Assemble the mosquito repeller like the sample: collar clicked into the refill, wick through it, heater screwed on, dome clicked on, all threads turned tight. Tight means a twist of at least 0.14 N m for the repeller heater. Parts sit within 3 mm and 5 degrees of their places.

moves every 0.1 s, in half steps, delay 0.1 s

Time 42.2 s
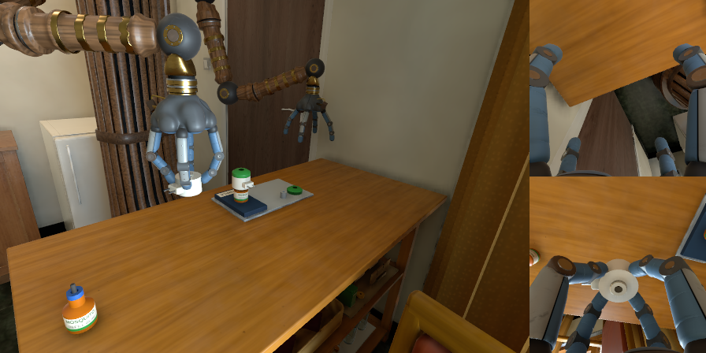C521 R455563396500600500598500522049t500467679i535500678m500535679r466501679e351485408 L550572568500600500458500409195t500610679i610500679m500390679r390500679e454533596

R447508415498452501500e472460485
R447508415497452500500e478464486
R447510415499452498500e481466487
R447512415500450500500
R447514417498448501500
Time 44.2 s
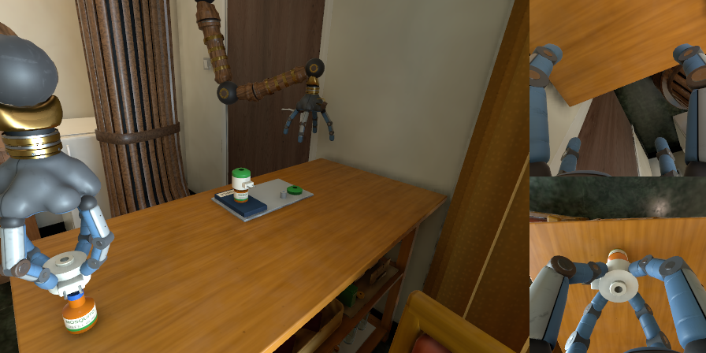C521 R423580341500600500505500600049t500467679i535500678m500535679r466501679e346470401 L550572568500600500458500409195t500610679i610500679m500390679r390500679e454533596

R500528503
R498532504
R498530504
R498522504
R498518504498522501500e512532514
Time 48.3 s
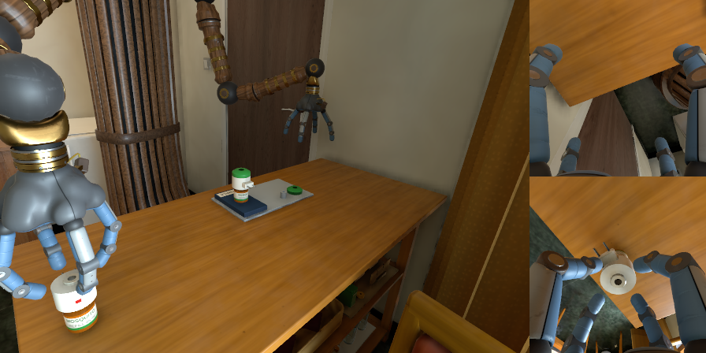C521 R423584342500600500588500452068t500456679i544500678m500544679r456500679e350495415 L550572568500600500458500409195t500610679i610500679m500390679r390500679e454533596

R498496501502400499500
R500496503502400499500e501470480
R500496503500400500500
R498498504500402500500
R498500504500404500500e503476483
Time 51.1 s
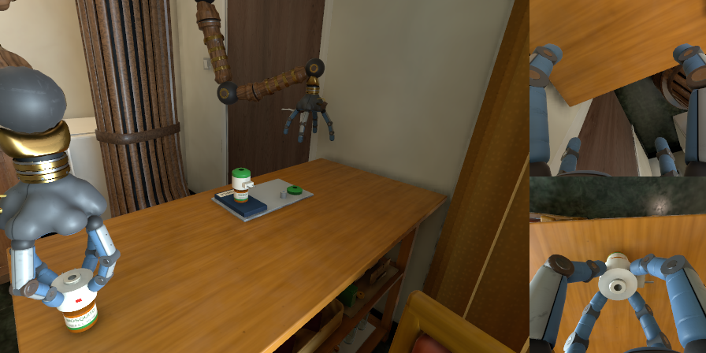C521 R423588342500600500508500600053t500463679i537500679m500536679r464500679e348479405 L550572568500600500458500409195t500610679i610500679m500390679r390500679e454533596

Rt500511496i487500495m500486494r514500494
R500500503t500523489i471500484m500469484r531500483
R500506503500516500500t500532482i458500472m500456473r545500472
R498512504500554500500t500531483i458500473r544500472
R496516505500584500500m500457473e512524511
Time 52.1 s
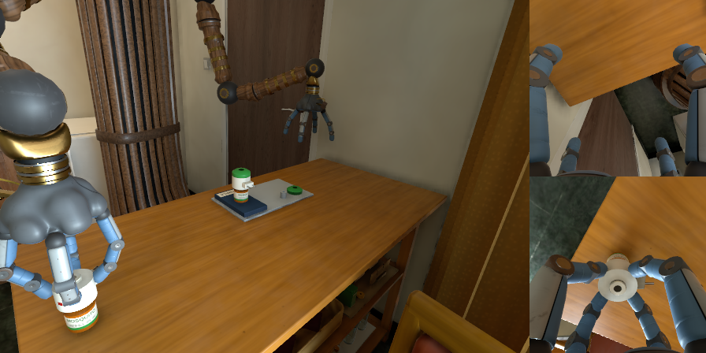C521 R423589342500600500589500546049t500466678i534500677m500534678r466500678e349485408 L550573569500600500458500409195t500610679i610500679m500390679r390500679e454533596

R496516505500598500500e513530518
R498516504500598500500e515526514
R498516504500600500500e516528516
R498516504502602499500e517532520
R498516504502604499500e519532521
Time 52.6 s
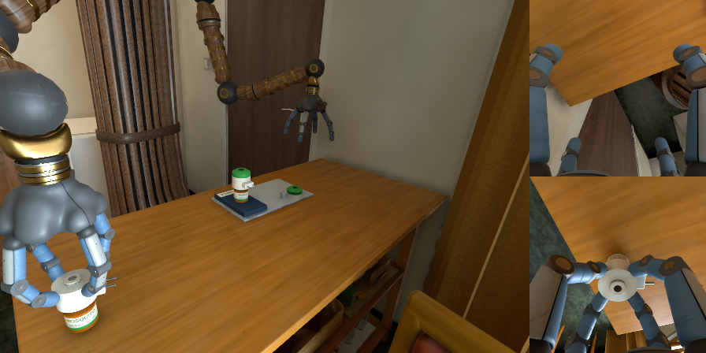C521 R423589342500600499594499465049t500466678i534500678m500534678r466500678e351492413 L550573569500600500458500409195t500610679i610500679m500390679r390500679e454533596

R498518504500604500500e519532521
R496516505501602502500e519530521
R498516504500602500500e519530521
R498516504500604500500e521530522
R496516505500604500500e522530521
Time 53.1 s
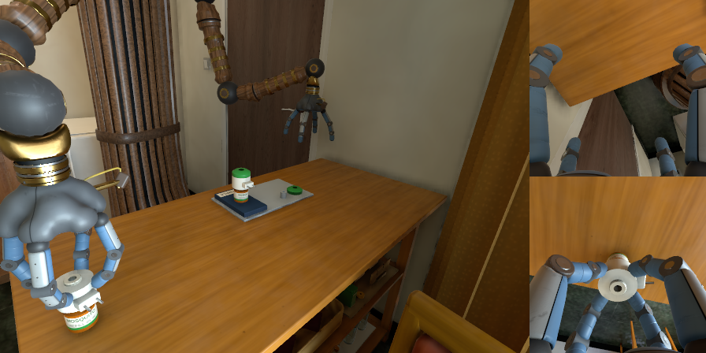C521 R423589342500600500513500401048t500466678i534500678m500534677r466500678e354499418 L550573569500600500458500409195t500610679i610500679m500390679r390500679e454533596

R496516505500602500500e522528521
R498516504500602500500e525528522
R498516504500602500500e527526520
R498516504501604502500e525522519
R498516504501604502500e525522519
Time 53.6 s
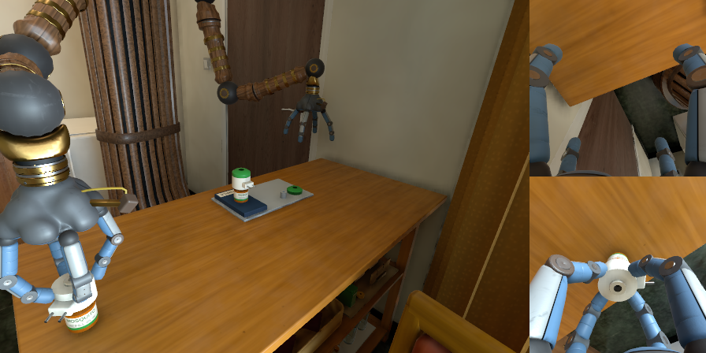C521 R423589342501600500426501433048t500466678i534500678m500534677r466500678e359506423 L550572569500600500458500409195t500610679i610500679m500390679r390500679e454533596

R496516505498598501500e524522520
R496516505498564501500
hold
hold
hold
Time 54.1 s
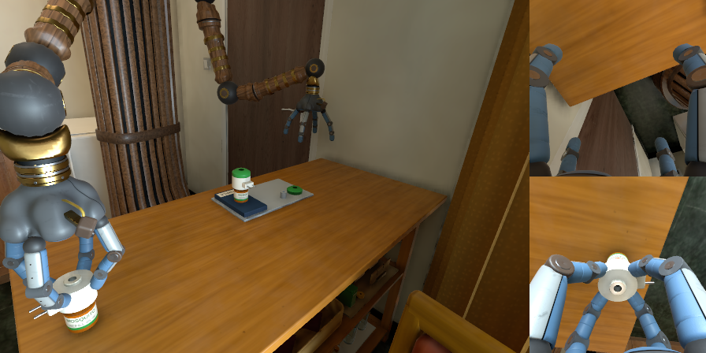C521 R423589342501600500401500485048t500466678i534500678m500534677r466500678e363510427 L550573569500600500458500409195t500610679i610500679m500390679r390500679e454533596

R498506504t500518492i476500488m500475488r526500488
R500498503t500502499i497500499m500497499r503500499
R500496503t500499500i501500500m500501500r499500500
R498496504500502500500t500499500i501500500m500501500r499500500
R498496504t500498500i501500500m500501500r499500500
R500494503t500498500i501500500m500501500r499500500
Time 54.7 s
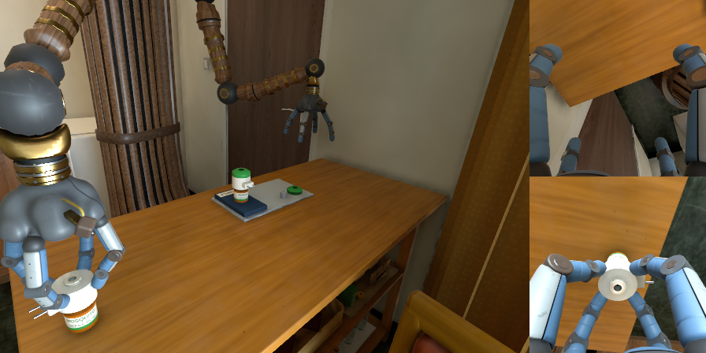C521 R423589342500600500401500485053t500463678i537500678m500536678r463500679e362510427 L550572568500600500458500409195t500610679i610500679m500390679r390500679e454533596

R500490503t500494500i506500500m500506500r494500500
R500484503500492500500t500494500i507500500m500507500r493500500
R500480503500454500500r494500500
R500482503500414500500i503500500r497500500e479478478
R497488502500400500500e476474473
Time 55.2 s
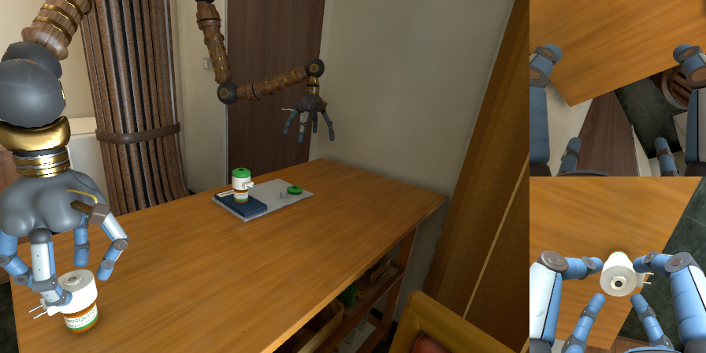C521 R423586342500600500408500462067t500456679i544500678m500543678r457500679e361509426 L550572568500600500458500409195t500610679i610500679m500390679r390500679e454533596

R497496502500400500500e481474477
R498498501500400500500
R498496501500400500500
R500498503500400500500e486472476
R500496503500400500500
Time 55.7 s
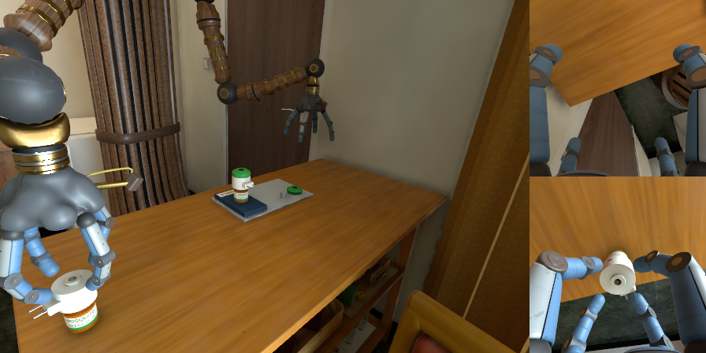C521 R423585342500600500479500402068t500456679i544500678m500544678r456500679e355503421 L550572568500600500458500409195t500610679i610500679m500390679r390500679e454533596

R498496504502400499500
R498498504502400499500e491470477
R498498501500400500500
R500496503500400500500
R500496503500400500500e494470477
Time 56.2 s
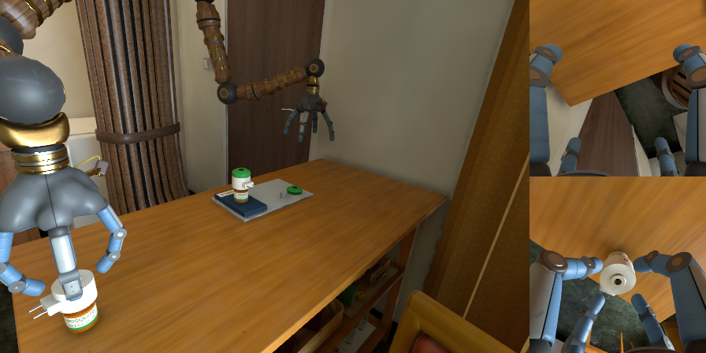C521 R423585342500600500569500427068t500456679i544500678m500544678r456500679e351495415 L550572568500600500458500409195t500610679i610500679m500390679r390500679e454533596

R498496501500400500500
R498498504500400500500
R498498504500400500500e498470480
R498496501500402500500
R500496503500404500500
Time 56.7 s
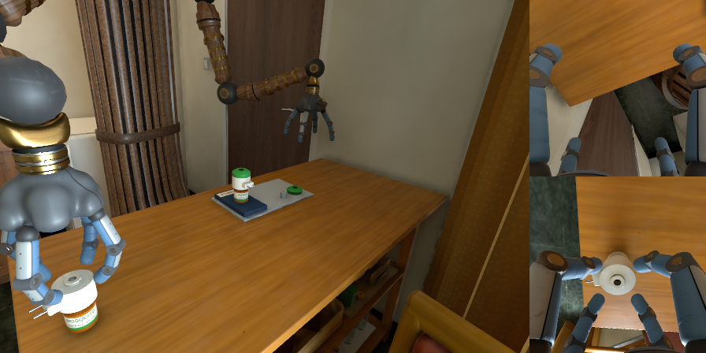C521 R423585342500600500600500506068t500456679i544500678m500544678r456500679e348488410 L550572568500600500458500409195t500610679i610500679m500390679r390500679e454533596

R501498504500404500500
R500496503500404500500e505474482
R498498501500404500500
R497500502500406500500
R500504503500406500500e510480486
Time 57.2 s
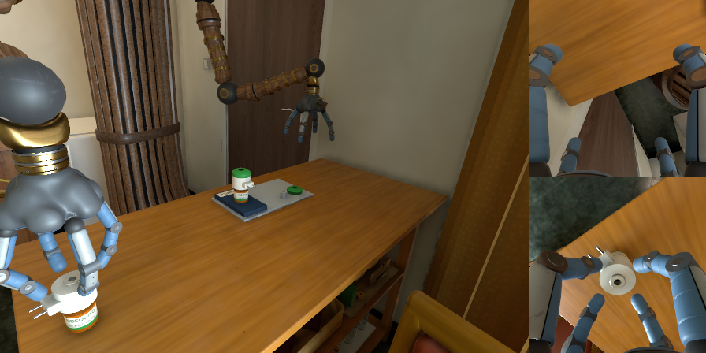C521 R423585342500600500555500583068t500456679i544500678m500544678r456500679e347481406 L550572568500600500458500409195t500610679i610500679m500390679r390500679e454533596

R500506503500404500500e513472481
R500504503500426500500e512474482
R500502503500466500500
hold
R498496504499500498500
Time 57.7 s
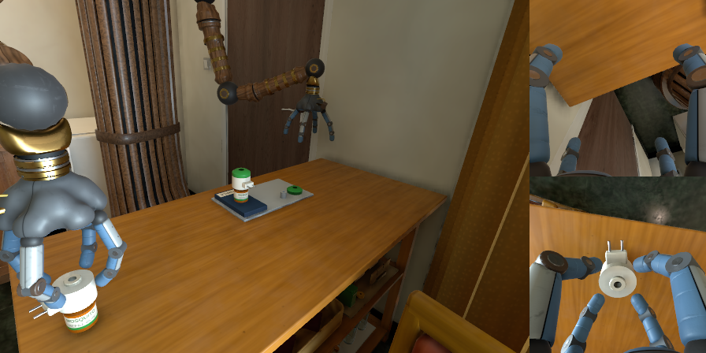C521 R423587342500600500488500599068t500456679i544500678m500544678r456500679e348475403 L550573568500600500458500409195t500610679i610500679m500390679r390500679e454534596

hold
hold
R498504501t500504500i496500500m500496500r504500500
R500508500
Rt500504500r504500500
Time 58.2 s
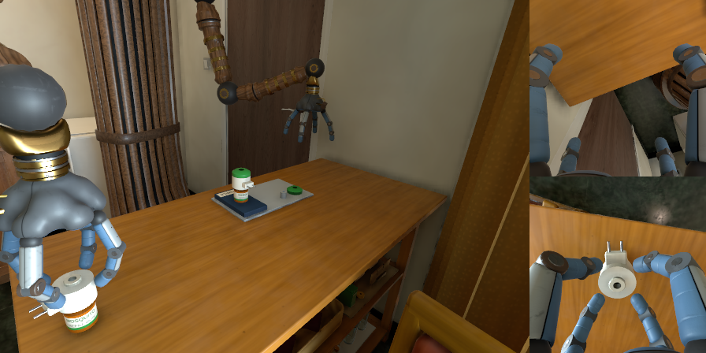C521 R423587342500600500488500599067t500457678i544500678m500544678r457500679e348476403 L550572568500600500458500409195t500610679i610500679m500390679r390500679e454534596

R500500503500500500500t500504500i496500500m500496500r505500500
Rt500504500i496500500
Rt500504500m500496500r505500500
Rt500504500i496500500m500496500r505500500
Rt500499500i496500500r501500500
R498500504t500506498i491500497m500491497r510500496
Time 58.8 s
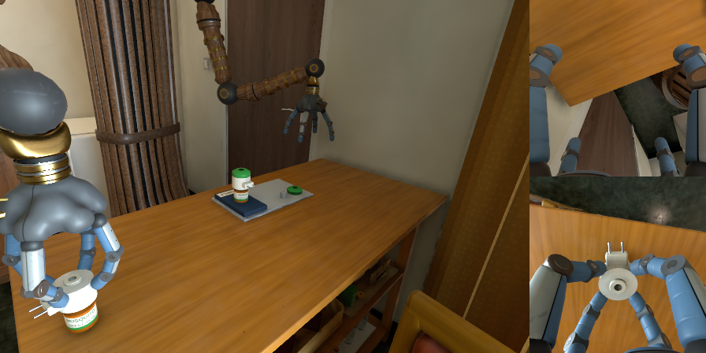C521 R423588342500600500488500599053t500464679i537500679m500537679r464500679e348476403 L550572568500600500458500409195t500610679i610500679m500390679r390500679e454534596

R498504504500506500500t500523488i469500483m500469483r533500482
R498510504500542500500t500537478i452500466m500452467r550500465
R498516504500578500500t500540474i447500460m500448461r554500459e514524510
R499516506500594500500e513544522
R499516506500598500500t500538475i448500462e513554530
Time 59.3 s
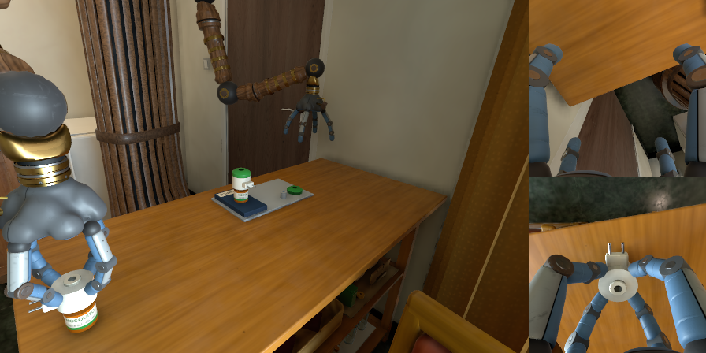C521 R423589342500600500519500598048t500466677i534500677m500534677r466500677e349478404 L550572569500600500458500409195t500610679i610500679m500390679r390500679e454533596

R498516504502600499500e512544524
R499516506502598499500e513534518
R499516506501598502500e514532517
R499516506501598502500e514530517
R499516506500598500500e514530517
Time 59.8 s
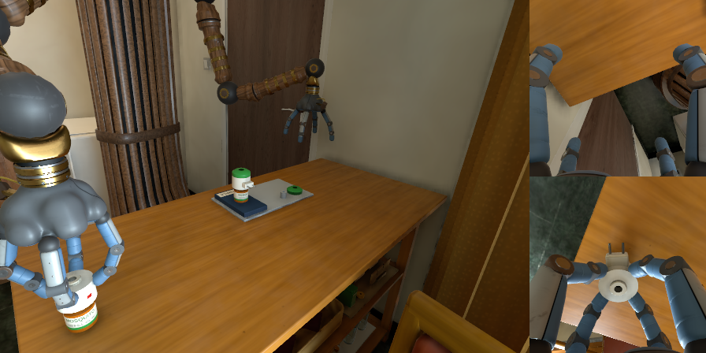C521 R423590342500600500594500535048t500467677i534500677m501535677r466501677e350488410 L550573569500600500458500409195t500610679i610500679m500390679r390500679e454533596

R499516506500600500500e514530520
R499516506500600500500e517532520
R501516504500602500500e519532521
R501516504500602500500e519530521
R501516504500602500500e519530521
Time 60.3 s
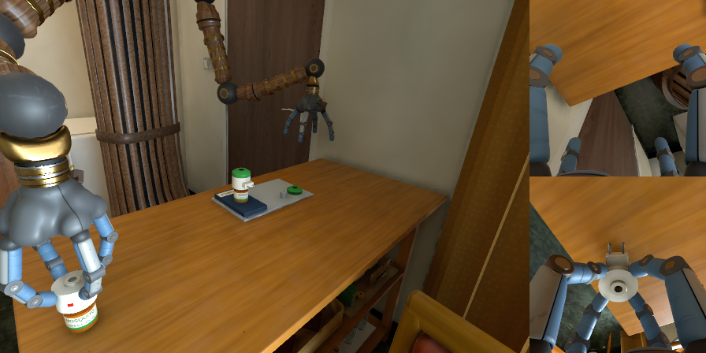C521 R423590342500600500588500452048t500467677i534500677m501535677r466501677e352495415 L550572569500600500458500409195t500610679i610500679m500390679r390500679e454533596

R499516506500602500500e521530522
R499516506500602500500e522528521
R500516503500602500500e522528521
R500516503500604500500e522528521
R498516504500604500500e525528522
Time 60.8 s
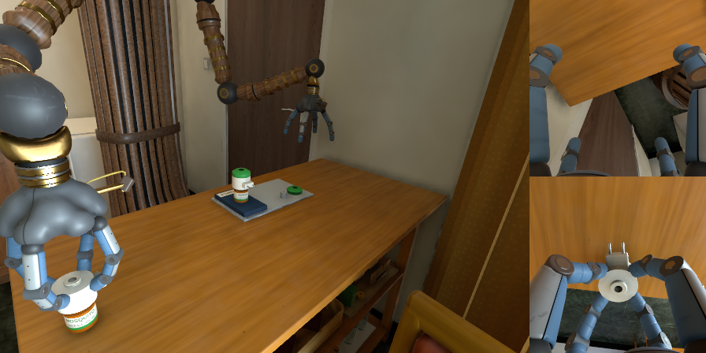C521 R423590342500600500511500401048t500467677i534500677m501535677r466501677e356502420 L550573569500600500458500409195t500610679i610500679m500390679r390500679e454533596

R498522504500602500500e525526522
R498526504500602500500e527526520
R498532504500602500500e528526522
R497536507500602500500e531524523
R496540505501602502500e528522522
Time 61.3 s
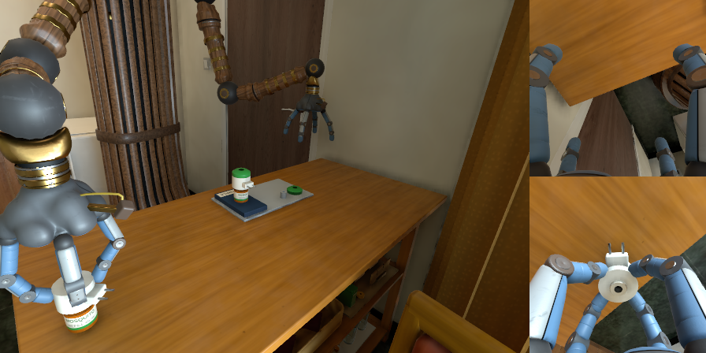C521 R423590342501600500418500443048t500467677i534500677m501535676r467501677e361508425 L550572569500600500458500409195t500610679i610500679m500390679r390500679e454533596

R496540505501604502500e529522521
R496540505501602502500e528522522
R496542505503594500500e525518519
R495540506503584500500e523516516
R495540506503568500500e520514515
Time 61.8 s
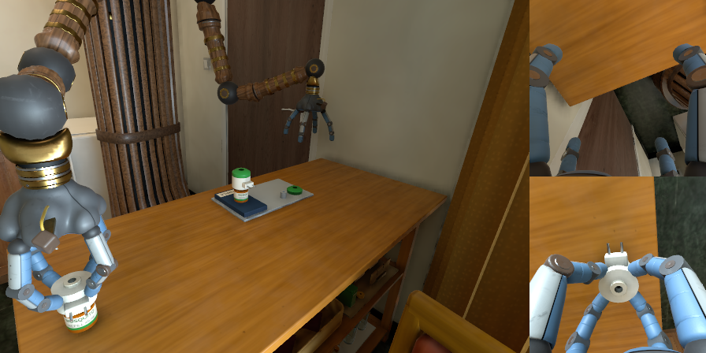C521 R423590342501600499405501531048t500467677i535499677m503535676r467502676e367512429 L550573569500600500458500409195t500610679i610500679m500390679r390500679e454533596

R496540508503548500500e515510511
R496540508503526500500
hold
hold
R497518507t500533481i453502470m497454471r545498470
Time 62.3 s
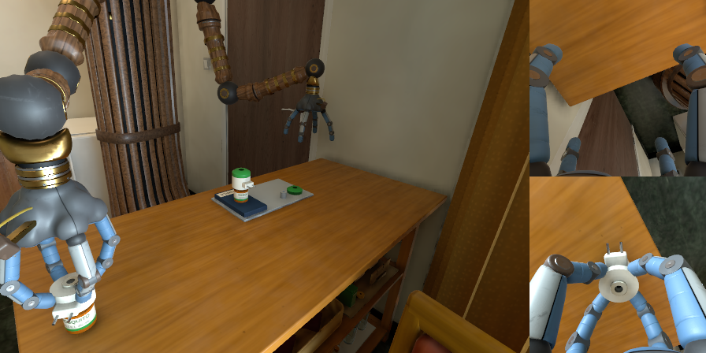C521 R423590341501600498418501557048t500467677i535498677m503534676r467502676e369514431 L550573569500600500458500409195t500610679i610500679m500390679r390500679e454533596

R500500503t500515493i478501490m499478490r521499490
R498498501t500499500i499500500m500499500r501500500
R500498503i500499500m501500500r500501500
R499498506t500498500i501499500m501500500r499501500
R499496506t500499499i501499499m501501499r499501499
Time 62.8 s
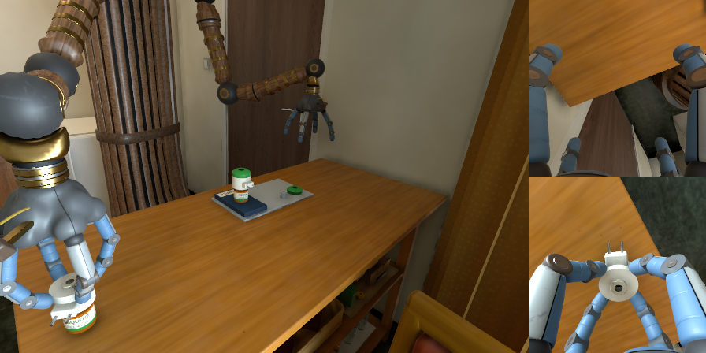C521 R423590341500600500418500557053t500464677i537499678m503537677r465502677e369514431 L550572568500600500458500409195t500610679i610500679m500390679r390500679e454534596

R500488503t500497499i502500499m501503499r498500499
R500480503i502500499r498500499
R500466503500498500500t500498500
R503454508500492500500t500498501i502501501m499502501r497499501
R517444527500482500500t500497502i503501502m497503502r495499502e492498499
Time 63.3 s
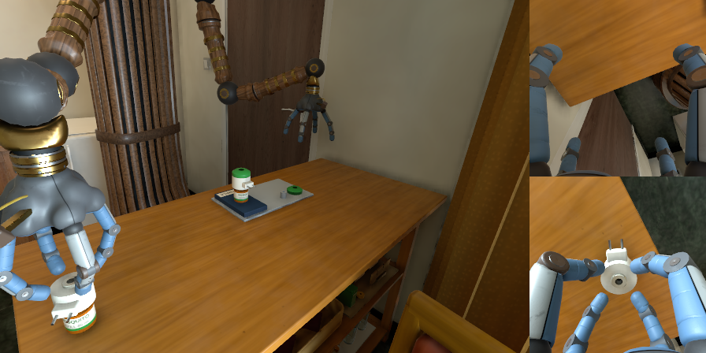C521 R423584341500600500417500556059t500461677i540498677m504539676r463502676e368514431 L550572568500600500458500409195t500610679i610500679m500390679r390500679e454533596

R533444550500470500500t500497502m497503502r495498502e493504507
R545452568500464500500t500497501i502501501m498503501e501512516
R555464581501466502500m499502501r497499501e508516521
R561474587501468502500i501501500e513518522
R563482590501468502500e516516523
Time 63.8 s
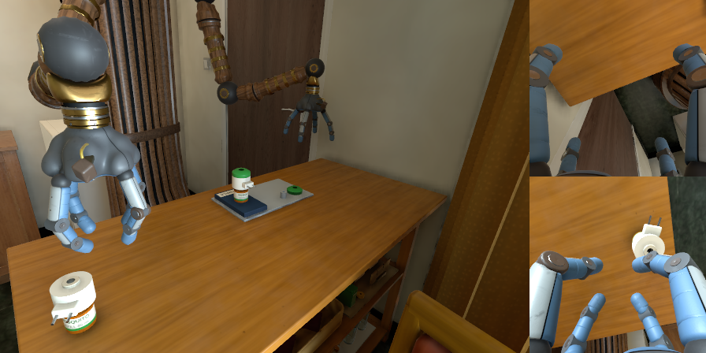C521 R433572355500600499406501534066t500457678i543500679m501543678r458500678e367517435 L550572569500600500458500409195t500610679i610500679m500390679r390500679e454533596

R563486590502468499500i501500500e518514522
R563490590502468499500e519514521
R562492588503470500500e523512518
R562496591503472500500e523512516
R563498590500472500500e523510516
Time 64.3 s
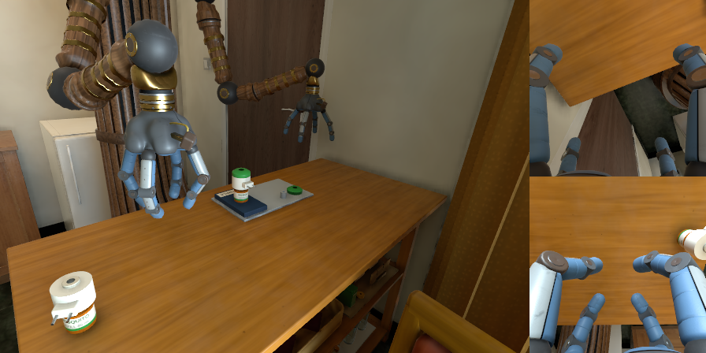C521 R452569381500600500400500501067t500457678i544500679m501544679r457500679e371522443 L550572568500600500458500409195t500610679i610500679m500390679r390500679e454533596

R562498588500472500500e525508514
R562500588502472499500e527504510
R560502590502474499500e527504508
R562504591500474500500e529502507
R562504588500472500500e532500504
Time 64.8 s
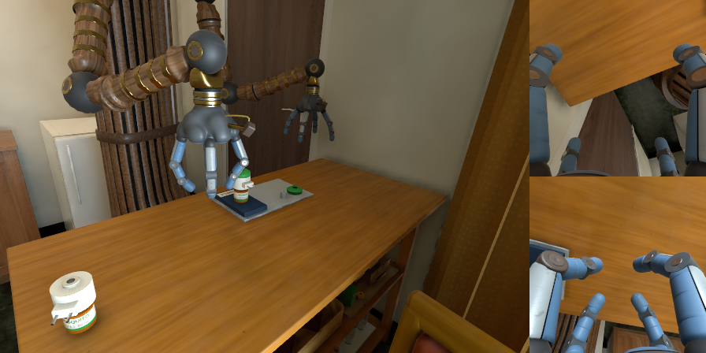C521 R470569405500600500403500475067t500457678i544500679m501544679r457500679e377525447 L550572568500600500458500409195t500610679i610500679m500390679r390500679e454533596

R562506588502472499500e536498502
R562508588502474499500e537498501
R561510587502474499500e540496498
R560510590502472499500e542492497
R559512588499472498500e545490495
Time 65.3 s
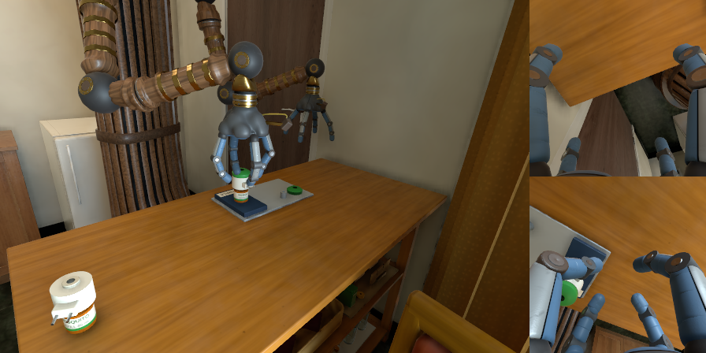C521 R488572430499600500413500451067t500457678i544500679m501544679r457500679e387525448 L550573568500600500458500409195t500610679i610500679m500390679r390500679e454533596

R561512587499472498500e550488494
R561516587502472499500e554488496
R561518587502472499500e558486499
R560520585500472497500e560484502
R560520585500472497500e562482505
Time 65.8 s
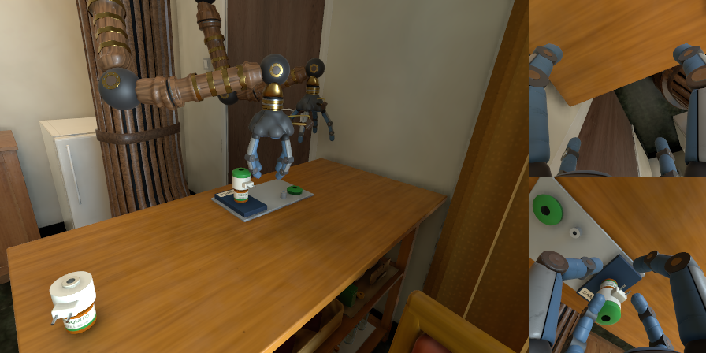C521 R503576451499600499428499431067t500457678i544500679m501544679r457500679e401521448 L550573569500600500458500409195t500610679i610500679m500390679r390500679e454534596

R558524586502470499500e566480507
R559528583502470499500e569478511
R557534582500470497500e568476516
R555540579500468497500e567476522
R548548569502468496500e560480524
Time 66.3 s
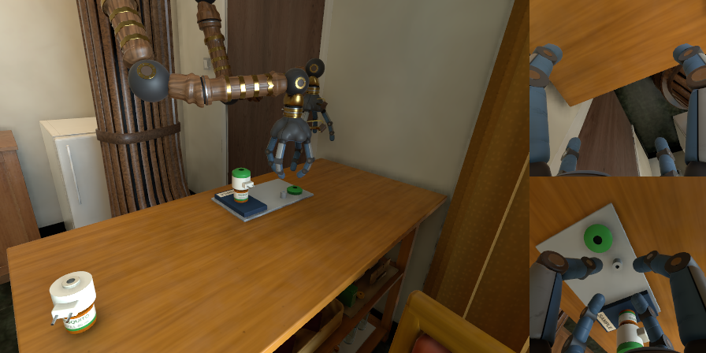C521 R522585476499600499453499412067t500457678i544500679m501544679r457500679e419516450 L550573569500600500458500409195t500610679i610500679m500390679r390500679e454533596

R540550553502470496500
R522544531500476497500
R508532511500484497500
R500518503
hold
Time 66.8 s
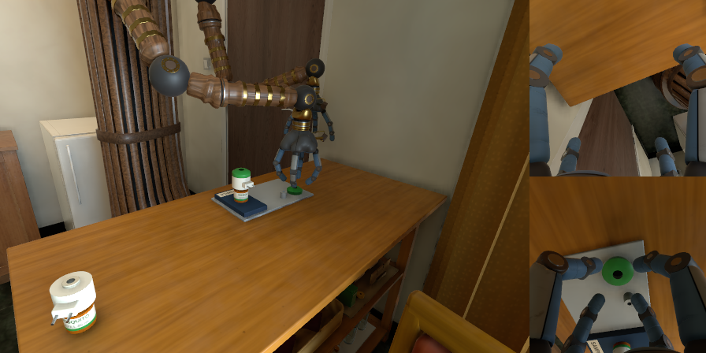C521 R529597487499600499473499404067t500457678i544500679m501544679r457500679e431512456 L550573569500600500458500409195t500610679i610500679m500390679r390500679e454533596

R496498498502500499500
R499498498
hold
R497498500500496500500
R497502500500472500500
